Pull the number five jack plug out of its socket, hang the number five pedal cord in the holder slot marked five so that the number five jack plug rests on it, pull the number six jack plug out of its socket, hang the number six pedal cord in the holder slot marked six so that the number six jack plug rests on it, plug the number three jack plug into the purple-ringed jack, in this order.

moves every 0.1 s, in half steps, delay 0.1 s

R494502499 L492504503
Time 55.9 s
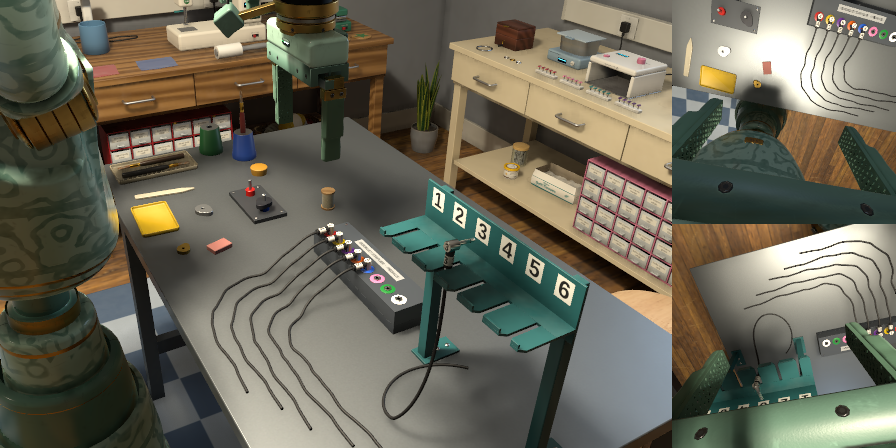C531 R496576430500600500452500588110e427514399 L463563534501600500549500413110e402520584

R495492505 L494498503
R495480505e532494498 L492484503e527488444
R494462503e530474498 L490466503e523468443
R492448501e532466498 L490454501e522458439
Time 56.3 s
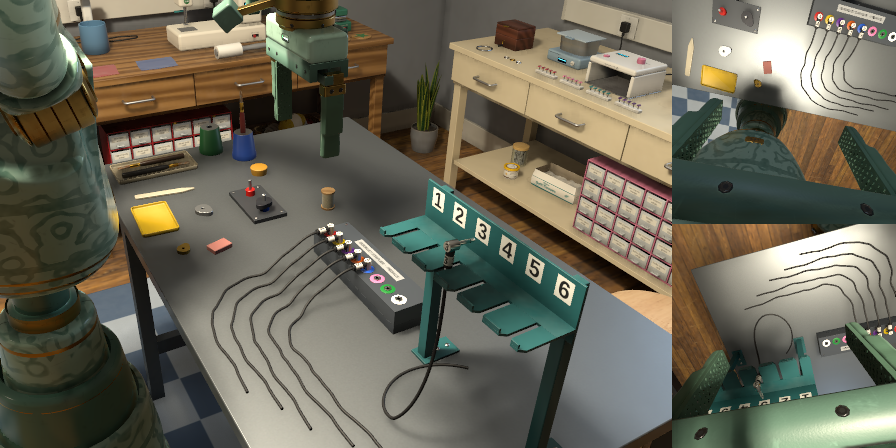C531 R496573430500600500452500588110e426512399 L463559534500600500549500413110e402518583

R492444503e532468500 L490450501e524460434
R497450504e534470500 L494456503e526464436
R499458506e538474497 L497464504e528468440
R499462504e540476495 L495470505e531472442
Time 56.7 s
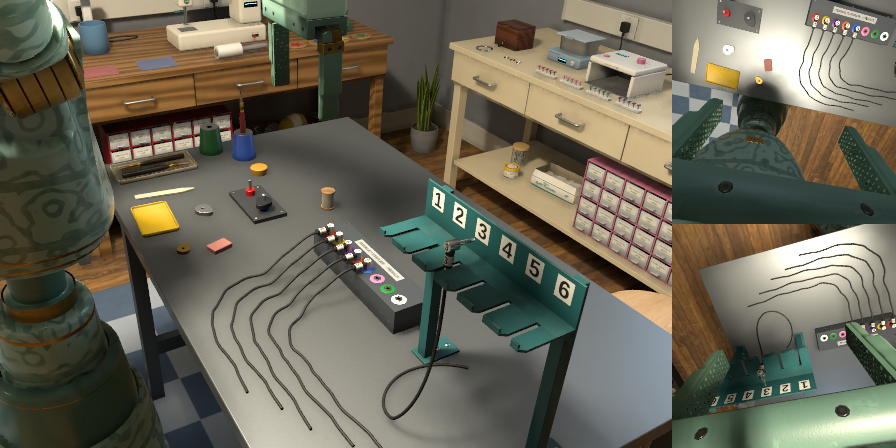C531 R495562430500600500452500588110e426501399 L463549534500600500549500413110e399508581

R497470504e541480493 L492476503e533474445
R495484505e541496493 L492490503e533490445
hold
R497500504
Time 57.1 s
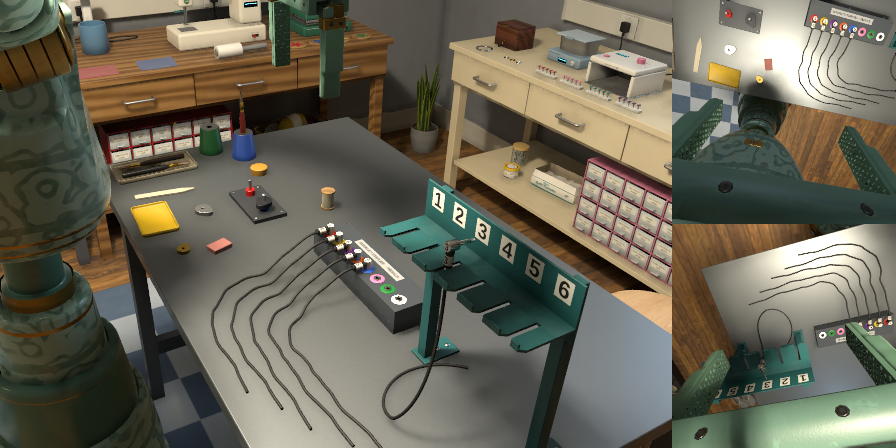C531 R495557430500600500452500588110e426494399 L463544534501600500549500413110e399500581

hold
hold
R483522506500488500460e542546468
R472550514502474500460e546572448
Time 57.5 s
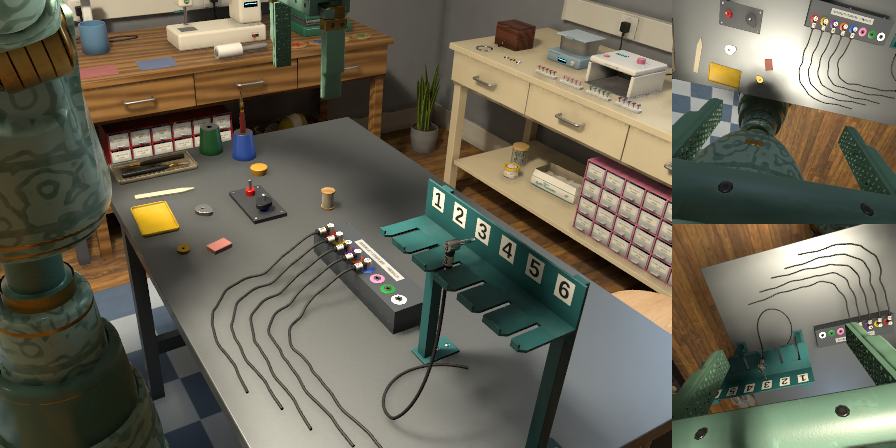C531 R496558430500600500451500587110e426494399 L463544534500600500549500413110e399501581

R467584523508446497460
R466606531511420492460
R471616542514406484470
R483616555515404478500e544636450
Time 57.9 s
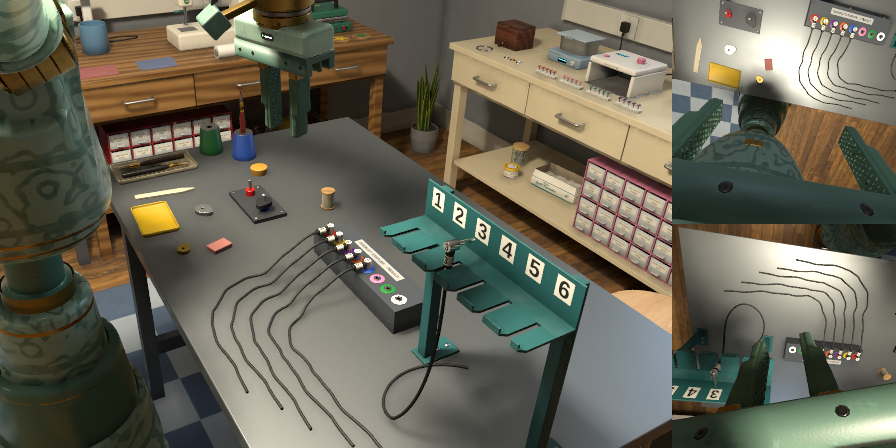C531 R489577435502600506418499557028e431511386 L463544534500600500549500413110e399501581

R496614565514404470500e541612472
R507612568511406464500
R517608570505410461500
R526608573497412458500
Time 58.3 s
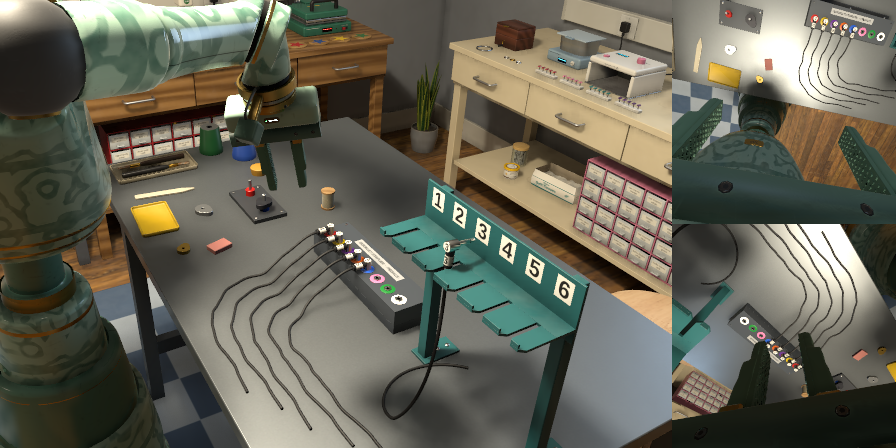C531 R490602448515597521402518490028e438533379 L463544534500600500549500413110e399501581

R532602574489414459500
R538600576479414460500
R542596577469414464500
R545592579462414469500
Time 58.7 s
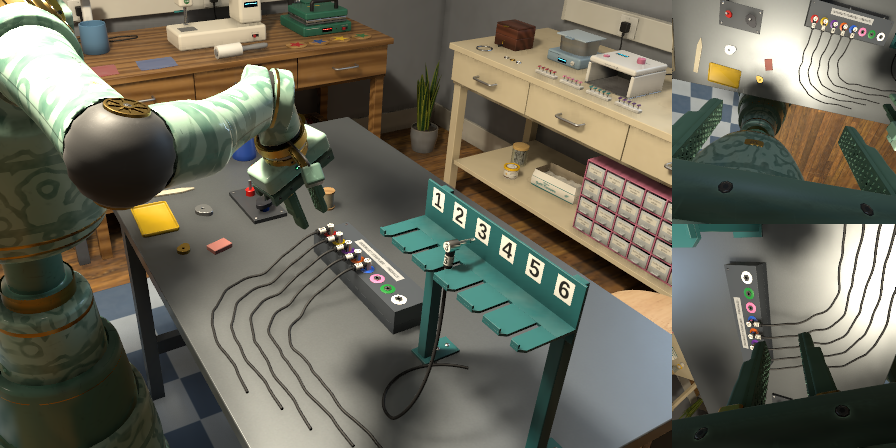C531 R498624464527593525437537431028e451556385 L463544534500600500549500413110e399501581

R547588581458412475500e552612592
R549584582457410481500e547588601
R550578586460408487500
R548574587466412490500
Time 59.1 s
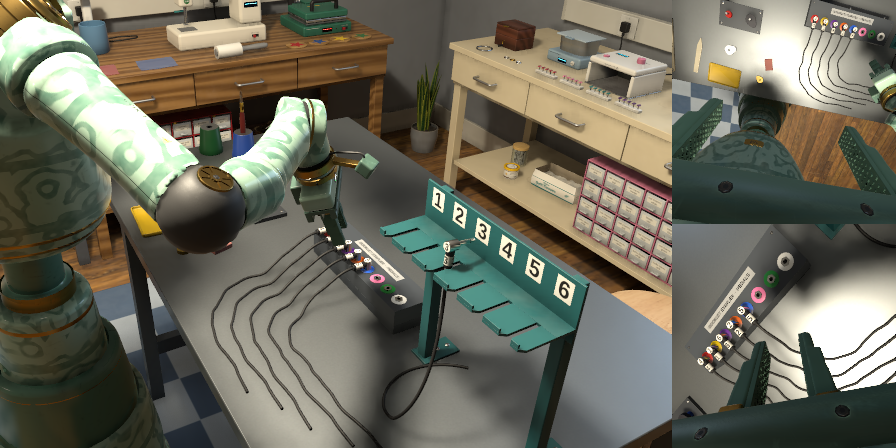C531 R509642482528595517502517401028e463581404 L463544534500600500549500413110e399500581

R548568587475430495500
R543558581484452498500
R530540561490474501500
R517524536
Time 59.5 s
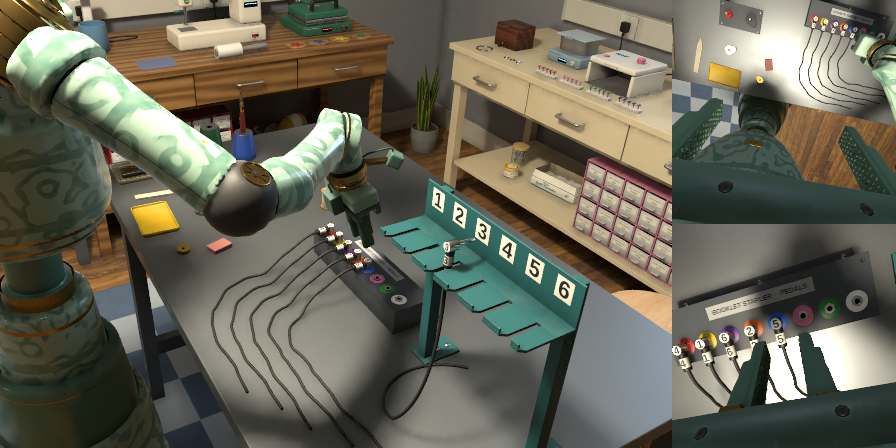C531 R519655501523596513548500412028e470591429 L463544534500600500549500413110e399500581

R508512513
hold
hold
hold
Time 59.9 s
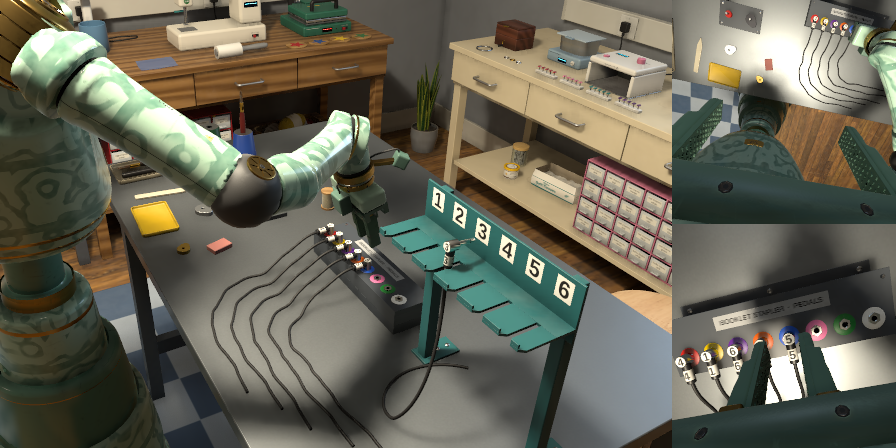C531 R522657504523597513549500413028e471593436 L463544534500600500549500413110e399500581

hold
R494500499
R494510499
R494530499498498500500
R494544499
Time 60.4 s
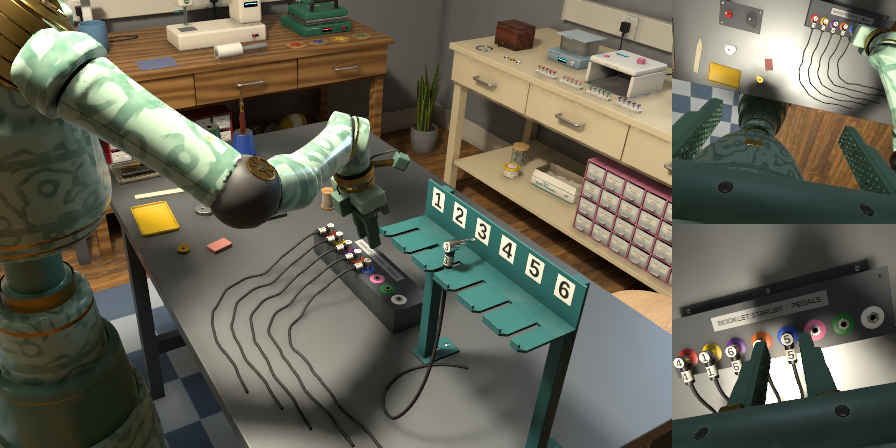C531 R522658504523597513549500413028e471593436 L463544534500600500549500413110e399500581

R494550499
R494546499498500498500
R492538499
R494524499
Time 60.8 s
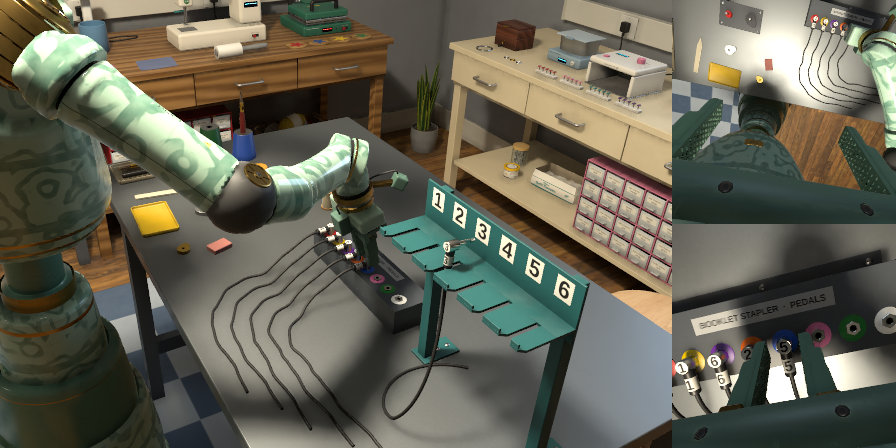C531 R521668503523597512550499413028e469597439 L463544534500600500549500413110e399500581

R494510501
hold
hold
R494500501500500500472
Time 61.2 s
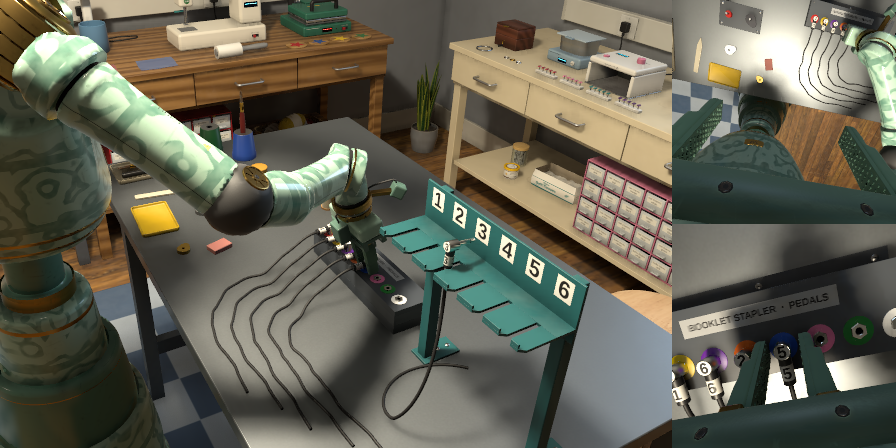C531 R521671503523597511550498413028e468598440 L463544534500600500549500413110e399500581

hold
hold
hold
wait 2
R494486499
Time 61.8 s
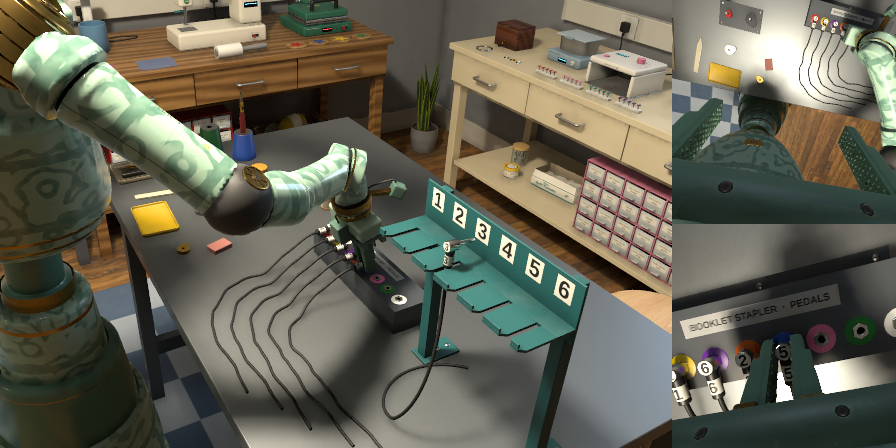C531 R521671503523597512550499413013e468598440 L463544534500600500549500413110e399500581

R494472499
R494448499
R494426499
R491406491501500496500
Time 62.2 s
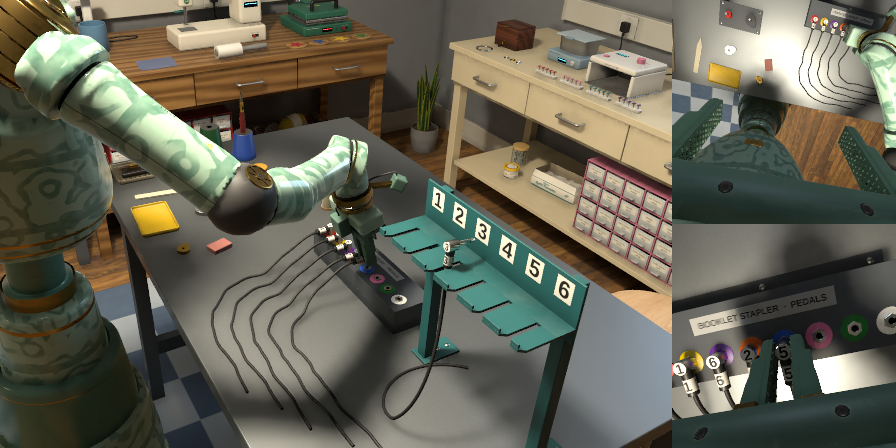C531 R521666503523597511549499413013e469597438 L463544534500600500549500413110e399501581

R486406482505500491500
R479420460510500483500
R470436439515500474500
R460444429518498467500
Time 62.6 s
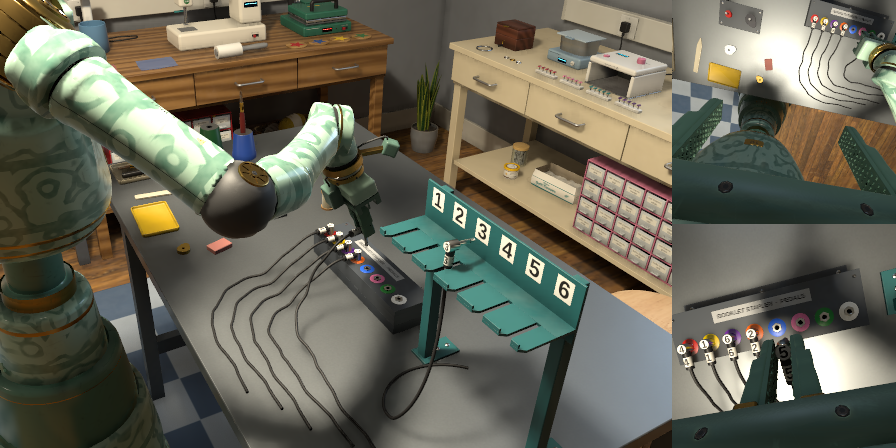C531 R519648496533593517549498413013e470590426 L463544534500600500549500413110e399500581

R458448429518498467500
R458452429518500467500
R459454431518500467500
R461452431518500465500
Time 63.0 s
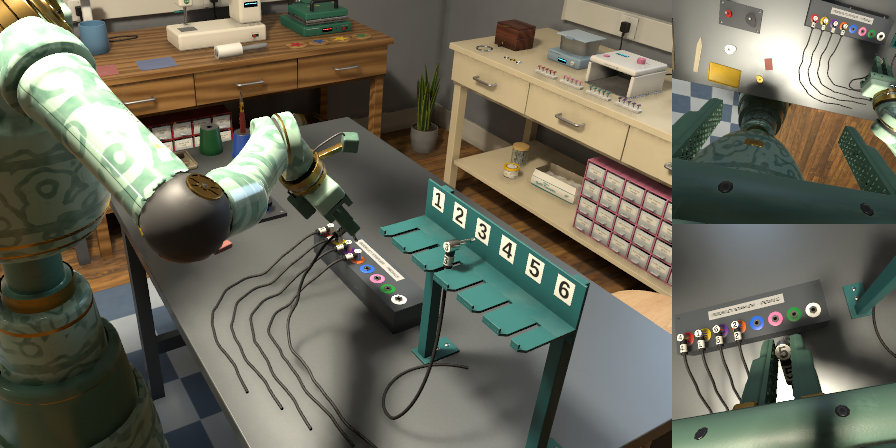C531 R511637480554579529548499413013e460582401 L463544534500600500549500413110e399501581

R463452430518498467500
R468456427518498467500
R478458426518498467500
R488460425520498467500
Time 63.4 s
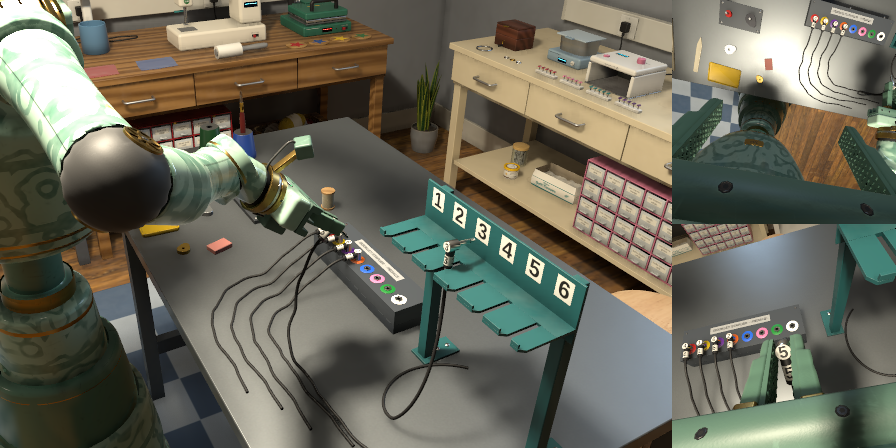C531 R506627464571559538548499412013e450562384 L463544534500600500549500413110e399501581

R498464422520498467500
R509466416520500465500
R519468413520500465500
R531468411520500465500
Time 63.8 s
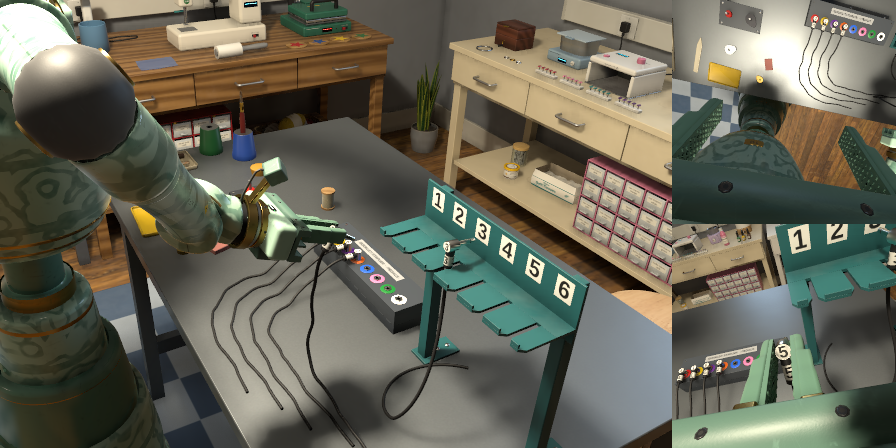C531 R507619446583534545548499412013e445543381 L463544534500600500549500413110e399501581

R539472410518500467500
R545476411518500467500
R551478411518500467500
R555482414518500469500
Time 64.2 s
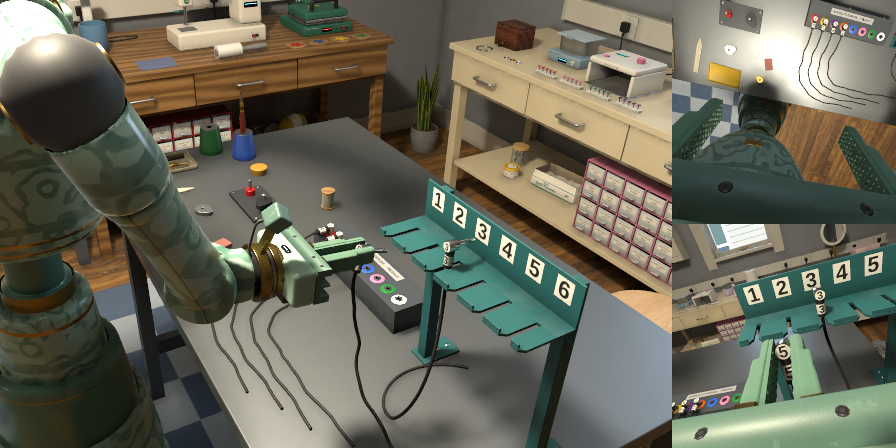C531 R517613426587507549549500413013e443541380 L463544534500600500549500413110e399501581

R560484416516500472500
R562486419515502474500
R561488423515502474500
R549490439511502478500
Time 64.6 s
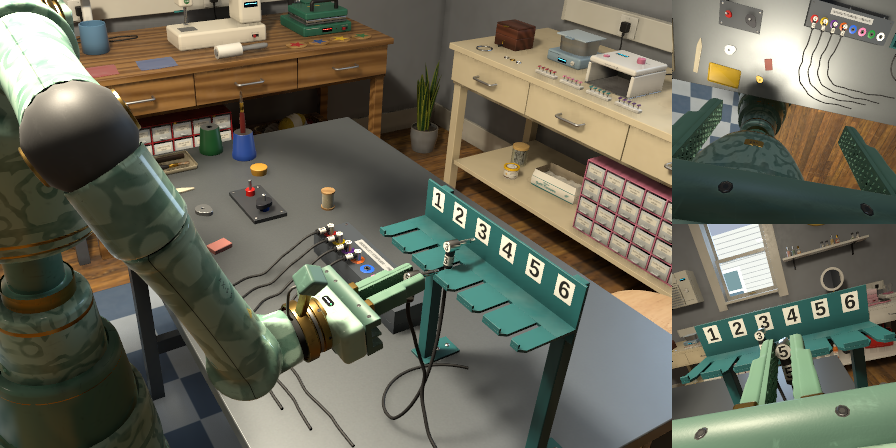C531 R531610408586484549550500413013e445550380 L463544534501600500549500413110e399500581

R536492455508502485500
R517494476505502491500
hold
hold
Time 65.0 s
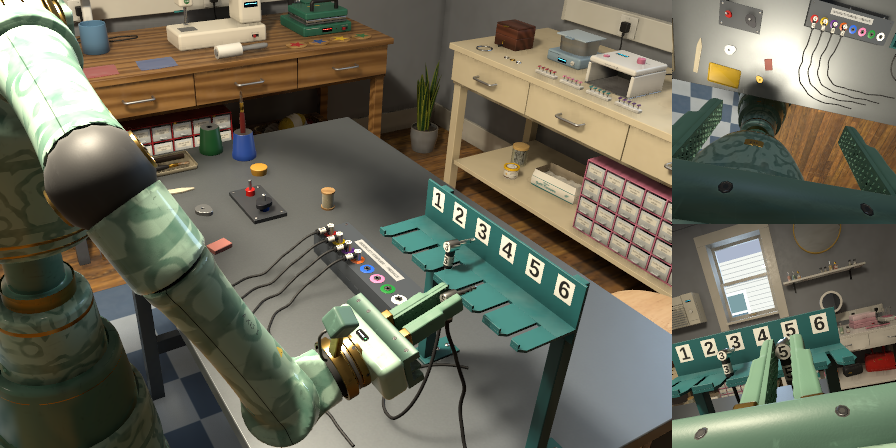C531 R538609399584474548550500413013e447561382 L463544534500600500549500413110e399500581

hold
hold
hold
R493496505
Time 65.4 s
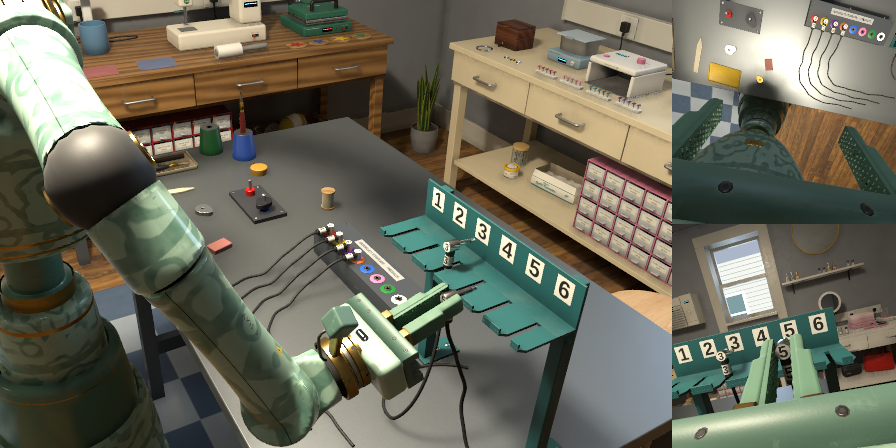C531 R538609399584474547549500413013e447561382 L463544534500600500549500413110e399500581

hold
hold
hold
hold
R508496515500500502500
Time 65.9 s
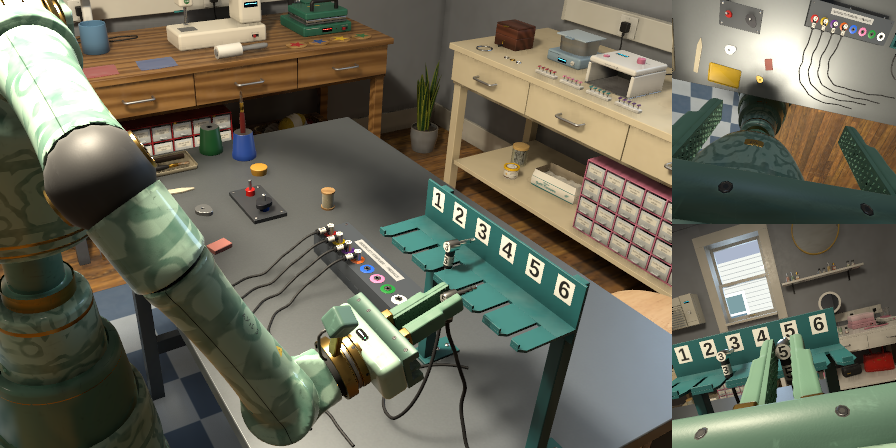C531 R538609399584474547549500413013e447561382 L463544534500600500549500413110e399500581

R525496525501500506500
R536498528501500506500
R538498527501500506500
R534496528
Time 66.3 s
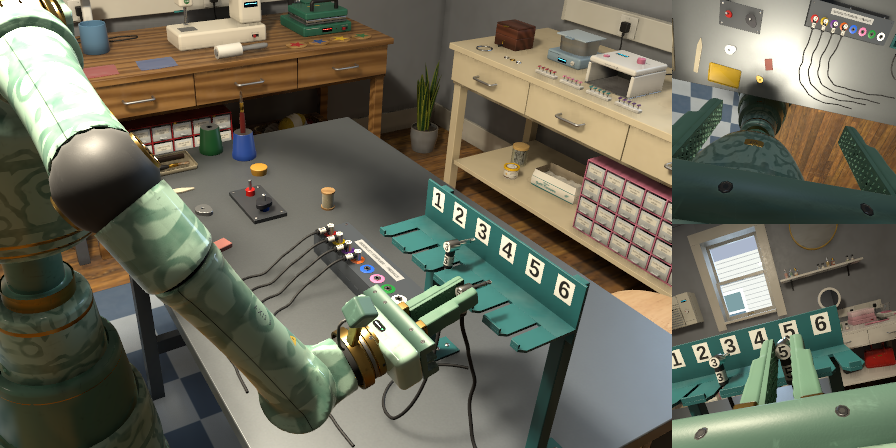C531 R544609403585476547549502413013e448562383 L463544534500600500549500413110e399500581

R528496529
R524498531502500500500
R524500529
R515506522
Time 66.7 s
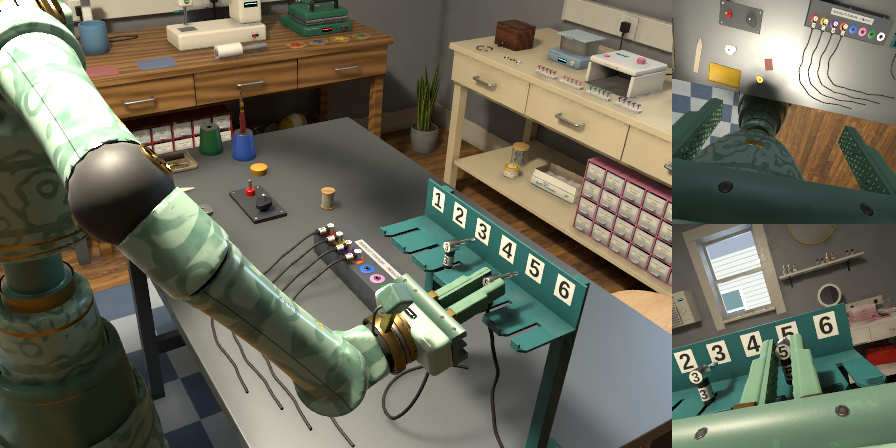C531 R553609408585477547549503413013e451567386 L463544534500600500549500413110e399500581

R502510518
R492506513502498500500
R487500512
hold
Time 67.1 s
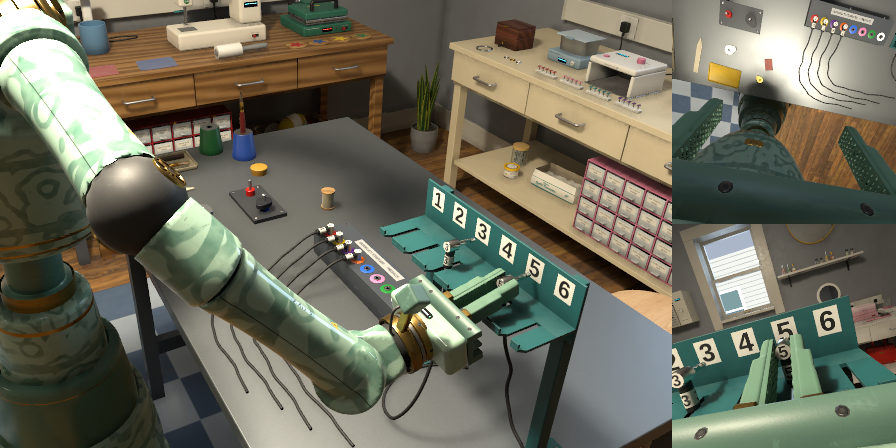C531 R557611410585477547548503413013e452571388 L463544534500600500549500413110e399500581

hold
hold
hold
R485498512
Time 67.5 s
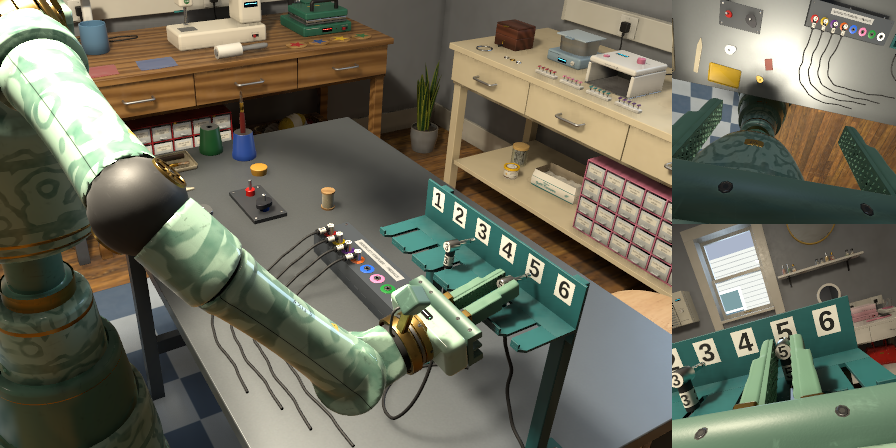C531 R557611410585477547548503413013e453571388 L463544534500600500549500413110e399500581

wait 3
R485498512502498502515
hold
R487496512502498500500
R488494514
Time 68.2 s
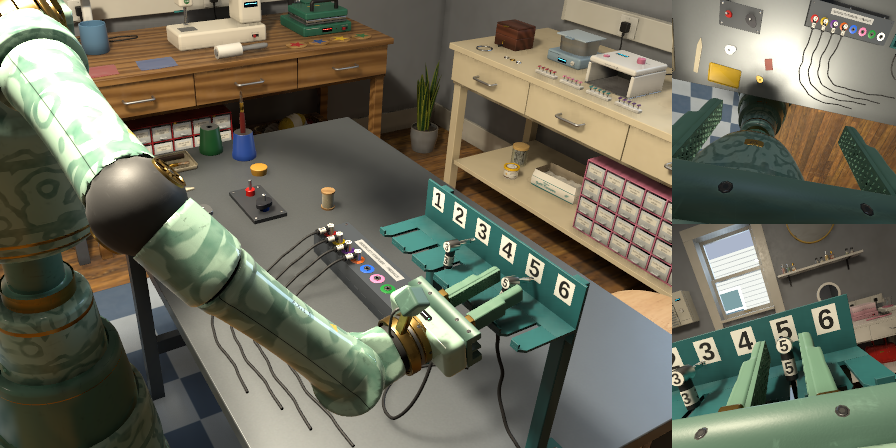C531 R556612409586477547548504413028e452571388 L463544534500600500549500413110e399501581

R477492507
R459490493500498500500
R440490488498500500500
R423494496499500504500
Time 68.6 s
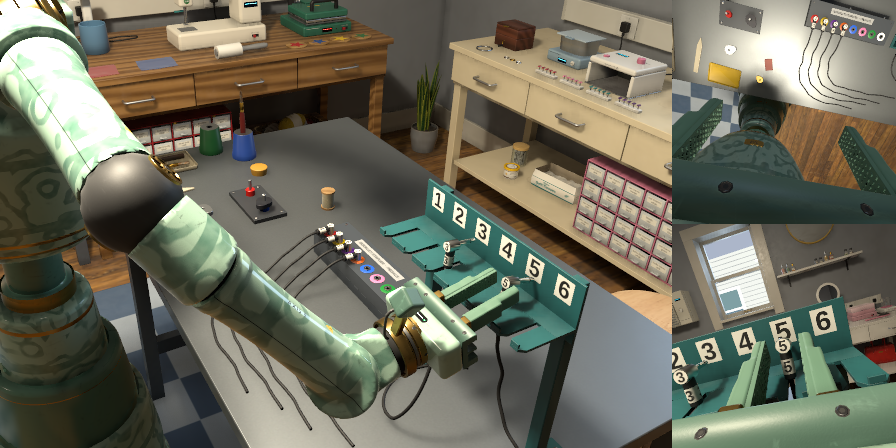C531 R554611407586478547548503412028e451569387 L463544534500600500549500413110e399500581

R412502522495498509500
R411512548490498515500
R414518566486498520500
R413520572487496522500
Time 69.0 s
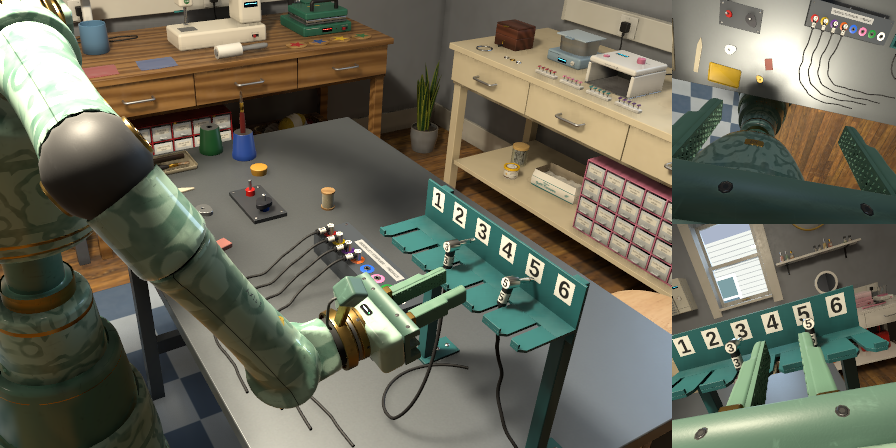C531 R538612410588487546547503412028e447556381 L463544534500600500549500413110e399500581

R413520572487496522500
R413522572487496522500
R415524578487496522500
R420526583485498524500
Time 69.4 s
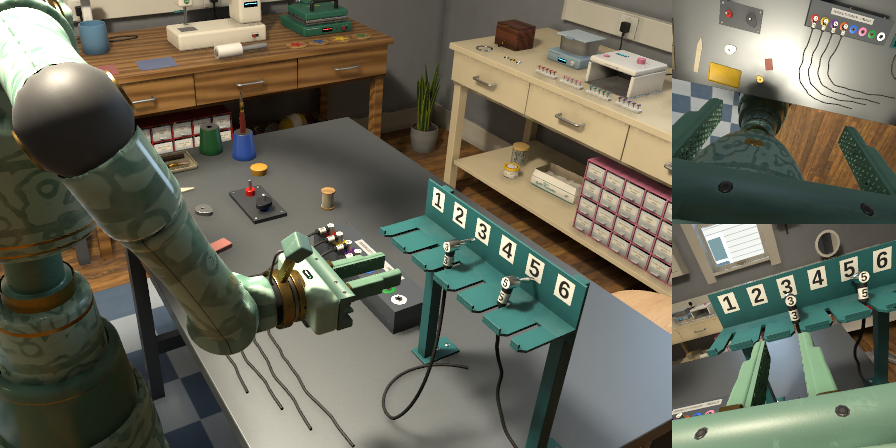C531 R520617424588507547547502412028e444545380 L463544534500600500549500413110e399500581

R429530588483498526500
R438532595484498528500
R448534600484498530500
R461534600482496533500
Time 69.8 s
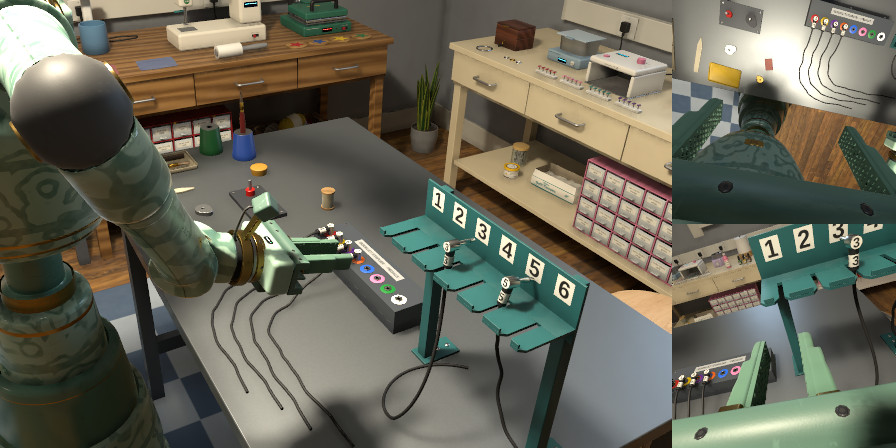C531 R506623441585529545547500412028e445545380 L463544534500600500549500413110e399500581

R473534602482496533500
R483534603482498533500
R493536604482498533500e530590532
R501538601482498533500e541588551
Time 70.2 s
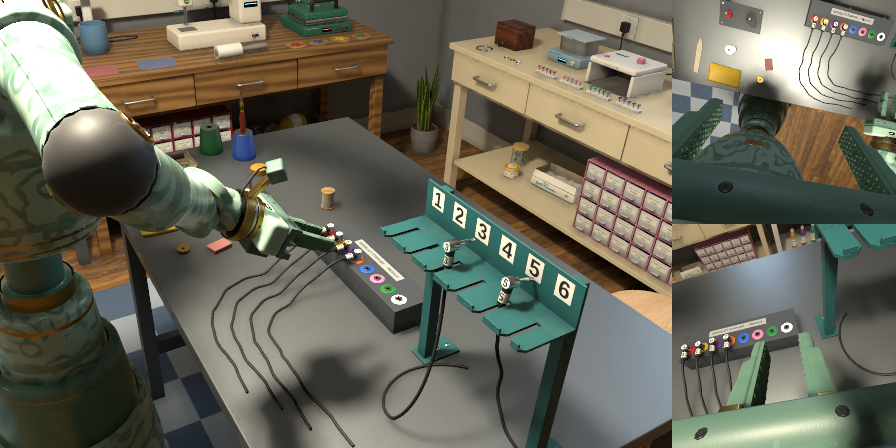C531 R501630462574554540548500412028e448560383 L463544534500600500549500413110e399500581

R507538600480498533500
R511538599480500533500
R513538599480500533500
R515536597482498533500
